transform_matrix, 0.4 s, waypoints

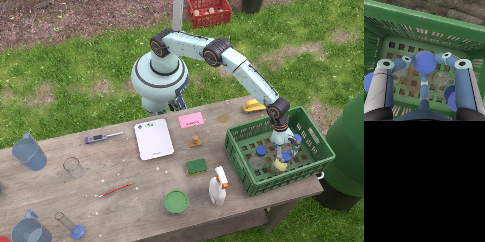R 756 -221 149, 44 -23 -87, -79 -57 -24, 44, tips 0 -29 146, 29 16 146, -24 14 146. Camera 698 -1008 1447, -28 46 -84, 86 51 -1
matrix: 0.435 -0.788 0.436 0.756 -0.790 -0.566 -0.234 -0.221 0.431 -0.243 -0.869 0.149; gripper: 0.044; thumb: 0.000 -0.029 0.146; index: 0.029 0.016 0.146; middle: -0.024 0.014 0.146

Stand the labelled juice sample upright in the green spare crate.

matrix: 0.436 -0.788 0.435 0.756 -0.790 -0.567 -0.234 -0.221 0.431 -0.242 -0.869 0.159; gripper: 0.070; thumb: 0.000 -0.047 0.147; index: 0.044 0.025 0.146; middle: -0.040 0.023 0.147
